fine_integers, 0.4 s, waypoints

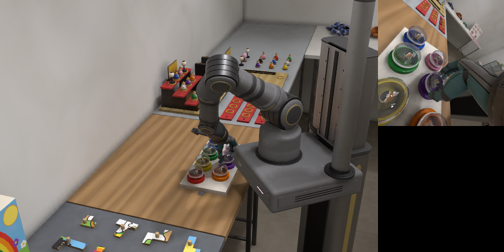R 152 -219 56, 0 0 -100, -89 -46 0, 45, tips 12 11 104, 18 68 105, 3 67 105. Base. Camera 686 1103 936, -25 -85 -46, -95 30 -3
15180,-21867,5634,26783,-16343,-27,4452,1249,1072,10449,1772,6827,10506,314,6740,10464,0,0,0

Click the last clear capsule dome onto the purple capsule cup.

15182,-21823,5090,26856,-16388,-34,4811,1251,954,10449,1792,7083,10508,303,6979,10473,-3,13,6
